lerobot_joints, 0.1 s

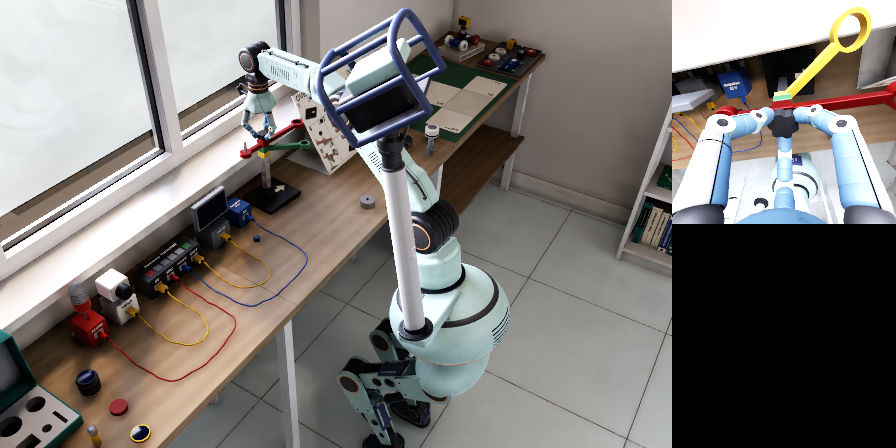R joints 6 28 50 1 90 125, 576 -62 260, 0 -1 -100, -65 -76 0, 25, tips 0 -21 146, 18 10 146, -18 12 145. Torso joints 145. Base. Camera -576 1255 1309, 43 -65 -63, -83 -55 0
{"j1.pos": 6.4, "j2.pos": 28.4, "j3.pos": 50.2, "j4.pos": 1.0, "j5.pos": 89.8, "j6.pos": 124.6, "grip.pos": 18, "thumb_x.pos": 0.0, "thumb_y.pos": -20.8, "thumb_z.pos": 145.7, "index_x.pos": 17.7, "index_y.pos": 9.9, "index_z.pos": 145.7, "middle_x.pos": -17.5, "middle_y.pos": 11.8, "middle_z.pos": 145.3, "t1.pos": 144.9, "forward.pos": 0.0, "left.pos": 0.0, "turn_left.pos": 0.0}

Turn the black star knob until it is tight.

{"j1.pos": 6.3, "j2.pos": 28.5, "j3.pos": 49.9, "j4.pos": 1.0, "j5.pos": 90.2, "j6.pos": 140.2, "grip.pos": 7, "thumb_x.pos": 0.0, "thumb_y.pos": 3.9, "thumb_z.pos": 132.2, "index_x.pos": -12.8, "index_y.pos": -7.7, "index_z.pos": 123.8, "middle_x.pos": 8.8, "middle_y.pos": -7.8, "middle_z.pos": 126.3, "t1.pos": 145.0, "forward.pos": 0.0, "left.pos": 0.0, "turn_left.pos": 0.0}
